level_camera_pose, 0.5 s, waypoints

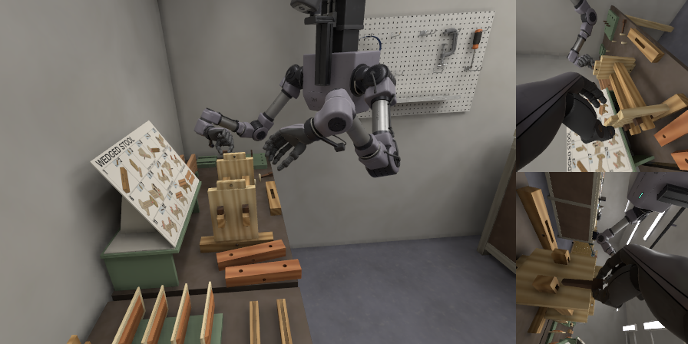R -165 386 1113, 7 39 -92, 97 -24 -3, 5, tips 15 33 124, 22 61 125, 5 45 62, -12 43 55, -28 40 51. L 42 309 762, -69 70 -19, 27 0 -96, 46, tips 15 -16 124, 23 -77 125, 5 -77 125, -14 -78 122, -35 -78 109. Base. Camera 1416, -2 40 91, 100 5 0
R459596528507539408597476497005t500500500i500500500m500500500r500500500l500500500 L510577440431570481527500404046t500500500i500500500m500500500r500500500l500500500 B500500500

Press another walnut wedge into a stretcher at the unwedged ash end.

R460599521508538408597476498000t505521493i498481492 L511577440431570481527500404046l500501500
